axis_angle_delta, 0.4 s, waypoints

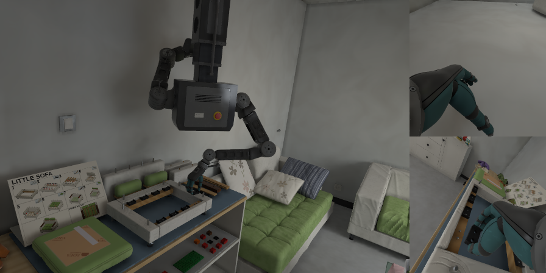R -90 32 171, -1 0 -100, -43 90 0, 40, tips 16 19 124, 23 74 125, 6 74 125, -10 43 56. L 529 -138 911, 67 51 -54, -71 65 -27, 96, tips 15 12 123, 21 -106 124, 4 -106 125, -13 -107 122. Base. Camera -1442 463 864, 92 -31 -25, -30 -95 9

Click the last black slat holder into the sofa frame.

right position: -2.8 0.8 -1.5; rotation: 0.01 0.03 1.00 8.6; gripper: 2.5; thumb: 0.1 2.8 -0.8; index: -0.1 -1.3 -0.3; middle: 0.0 -1.3 -0.4; ring: 0.0 0.0 0.0
left position: 0.0 0.0 0.0
base: 0.0 0.0 0.0
